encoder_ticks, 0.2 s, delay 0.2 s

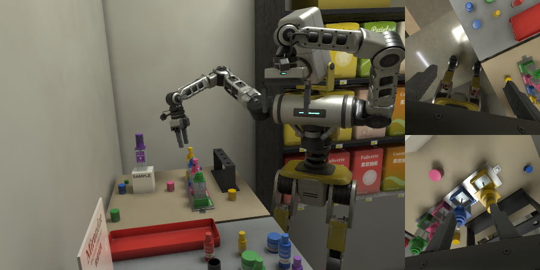R joints 44 130 -64 107 -59 77 -125, 180 -541 1020, -3 15 -99, -97 -24 0, 56. L joints 138 6 -106 70 138 -98 61, 403 -9 1237, 0 0 -100, 0 -100 0, 110. Torso joints 422. Base. Camera 1290 243 1395, -83 -51 -24, -51 86 -5
2554,3523,1323,3270,1377,2921,621,56,3614,2112,840,2849,3614,936,2744,110,422,0,0,2048

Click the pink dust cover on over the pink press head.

2457,3365,1381,3213,1256,2829,764,56,3614,2112,840,2849,3614,936,2744,110,422,0,0,2048
